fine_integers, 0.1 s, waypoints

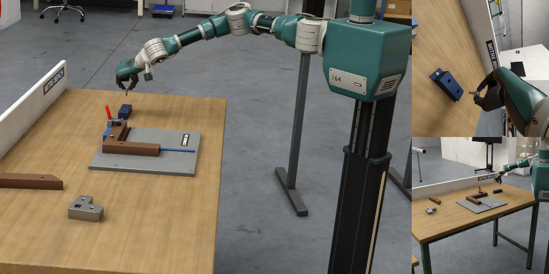R 337 -796 106, -32 -44 -84, 77 -64 5, 3, tips 15 33 123, 16 58 124, 6 44 65, -10 42 58, -21 41 52. Base. Camera 1593 1022 793, -63 -68 -37, -75 66 5
33651,-79578,10603,25189,11563,-7136,284,1538,3301,12343,1593,5777,12443,650,4393,6453,-969,4200,5762,-2150,4085,5239,0,0,0

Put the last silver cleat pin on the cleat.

35502,-77177,14492,25043,11625,-7193,0,1639,4104,12194,1755,4979,12194,648,4498,6296,-1020,4271,5598,-2115,4080,5229,-33,-39,4
